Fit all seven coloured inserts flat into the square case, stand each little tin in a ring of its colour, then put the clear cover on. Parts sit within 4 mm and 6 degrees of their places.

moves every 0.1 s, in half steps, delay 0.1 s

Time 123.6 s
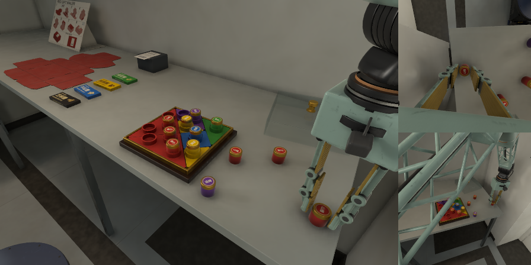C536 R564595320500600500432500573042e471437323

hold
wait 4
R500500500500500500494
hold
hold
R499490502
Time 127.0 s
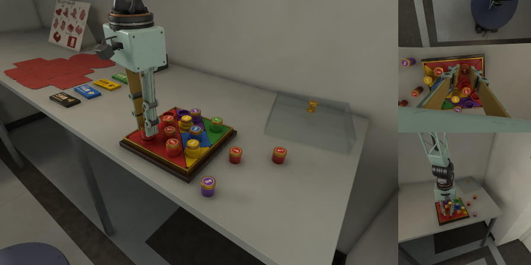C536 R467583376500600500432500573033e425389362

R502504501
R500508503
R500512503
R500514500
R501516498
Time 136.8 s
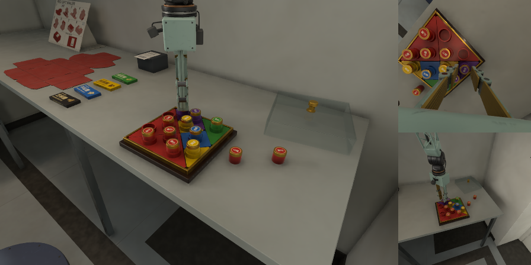C536 R489582411501600500495500600042e430400381

R517492490
R544502470
R572502451
R597500434
R609500428
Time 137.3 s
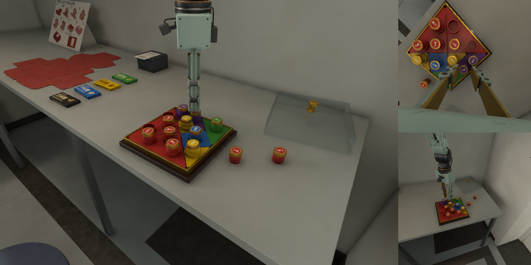C536 R500580404500600500495500600042e433401377

R614500424
R613500426
R611500425
R614500424
R614506424
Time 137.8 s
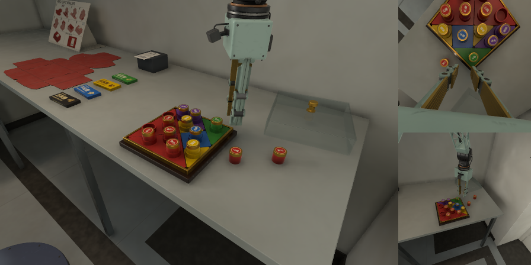C536 R530579384499600500495500600042e448411363

R609512428
R595526438
R576538449
R548534468
R525520483
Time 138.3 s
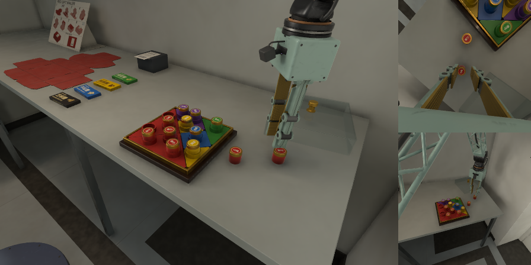C536 R554585368498600500495500600042e462426352

R508506496
hold
hold
hold
hold
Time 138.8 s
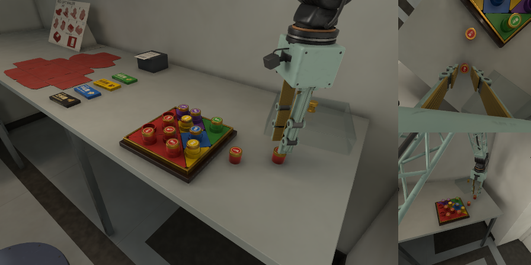C536 R556587366500600500495500600042e464429351

hold
R504518501
R506536499
R504544501
R500532500
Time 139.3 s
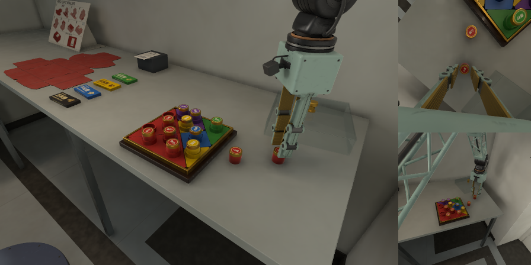C536 R556593366500600500495500600042e466433352

R500514500
R500506500
R500500500
hold
R500500500500500500486
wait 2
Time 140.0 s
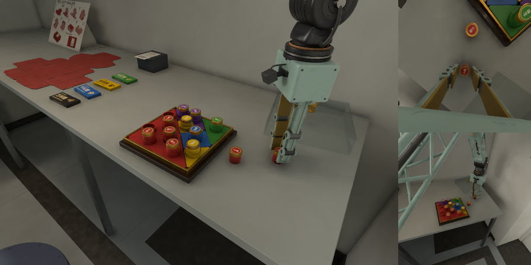C536 R556594367501600500495500600042e467434352

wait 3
R500500500500500500494
hold
hold
R497490500
R493476503
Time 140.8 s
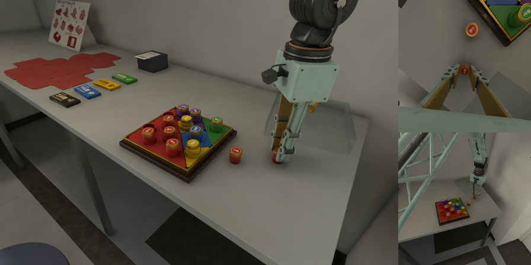C536 R556595367501600500495500600033e467434352

R472448514500494500500
R447426529500486500500
R414420544499478502500
R391432555498472503500
R381458562499470504500
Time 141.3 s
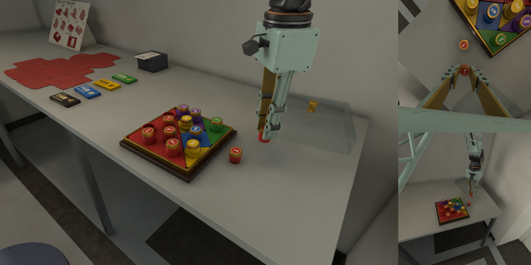C536 R540578375503600500480501598033e452414356

R378478563500470507500
R378494563500470507500
R378500563500470507500
R378500563501470506500
R378502563501470506500
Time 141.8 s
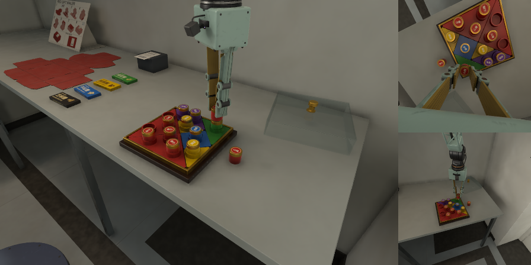C536 R511575390503600499457502590033e439401365

R378500563501470506500
R382502561499470504500
R398508552500474507500
R418516542501480506500
R450530525501486506500
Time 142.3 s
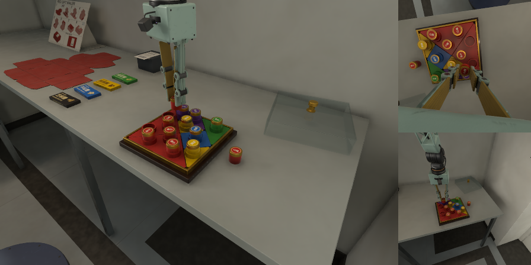C536 R482576405503600499436502577033e424392376

R473540513
R492534504
R499520502
R500506500
hold
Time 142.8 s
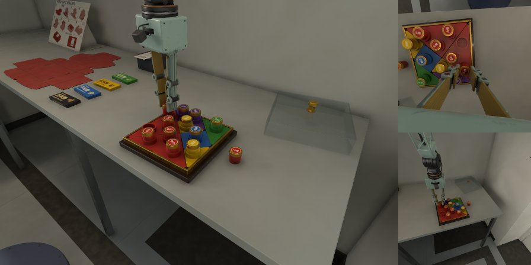C536 R477583408501600500432501574033e425395381

hold
hold
R500504500
R502508501
R502512501
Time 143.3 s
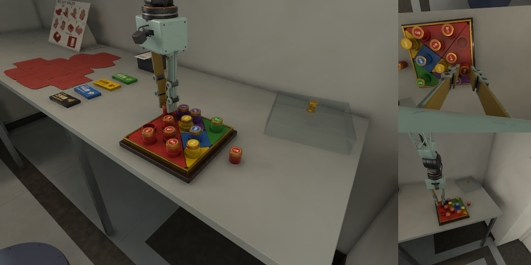C536 R477583408501600500432501574033e426396381

R500514500
R500514500
R500514500
hold
R500504500
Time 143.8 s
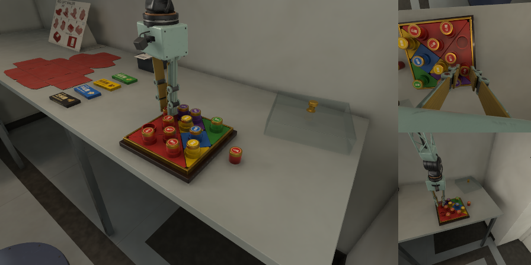C536 R477587408500600500432501574033e428398382

hold
hold
R500502500500498500510
R500502500500498500509
R500502500500500500500
hold
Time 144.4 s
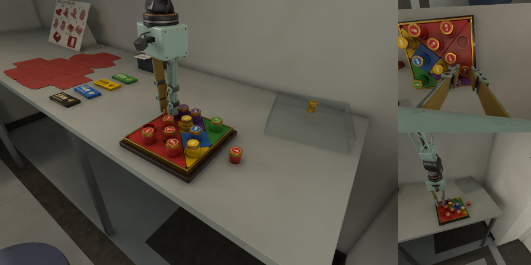C536 R477587408501600500432501573037e428398382

hold
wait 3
R500486500
R500472500
R498462499
R500466500
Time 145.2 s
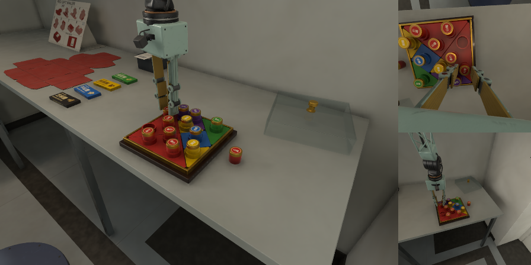C536 R477585408501600500432501573042e426397381

R504480498
R511492491
R537500470
R560500447
R584500428
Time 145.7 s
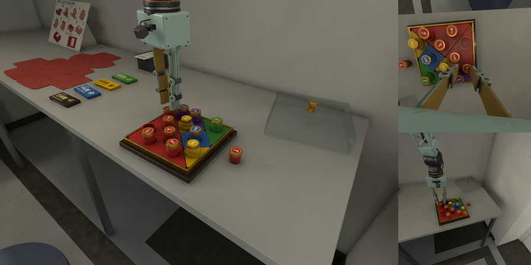C536 R480580405501600500432501573042e425394378

R597500417
R603500412
R603502412
R600504412
R599512414
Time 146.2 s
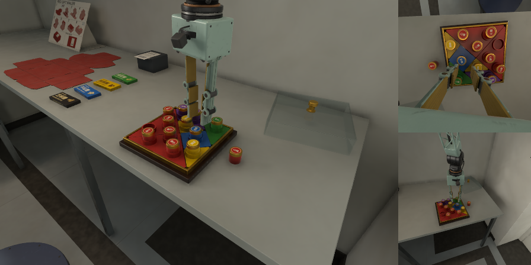C536 R505580384499600501432499573042e438400363

R588526426
R571538440
R544532463
R523518482
R508506496
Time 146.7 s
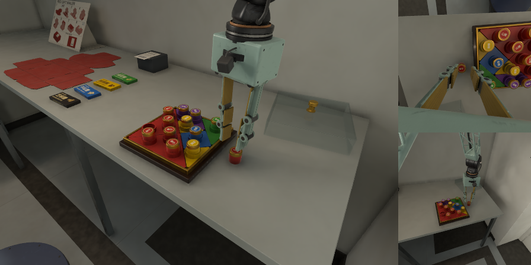C536 R526586366499600501432498573042e452412351

R503502500
R500500500
hold
R499504502
R502518501
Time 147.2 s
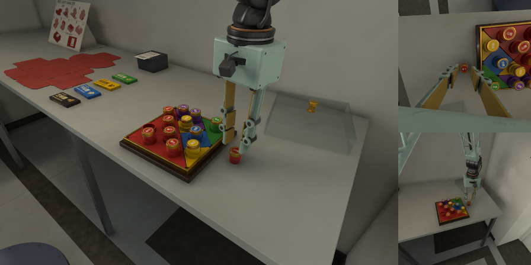C536 R526587366501600500432500573042e452412352

R503536502
R503540502
R502532501
R500514500
R500504500
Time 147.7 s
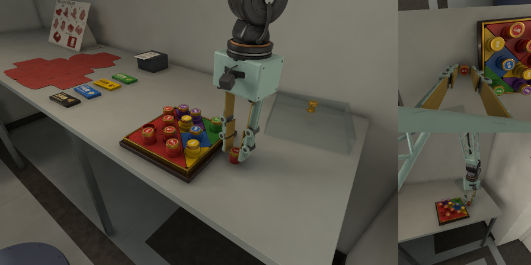C536 R527594366500600500432500573042e455416353

hold
hold
R500502500500500500486
hold
hold
